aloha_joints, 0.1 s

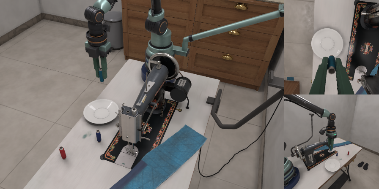R joints 18 4 111 66 -18, 346 -116 213, -1 0 -100, 0 100 0, 16. Camera 1008 311 789, -70 -28 -66, -38 93 1
[0.323, 0.068, 1.935, 1.144, -0.322, 0.20]

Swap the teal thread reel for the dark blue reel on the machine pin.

[0.362, 0.181, 2.007, 0.954, -0.362, 0.14]
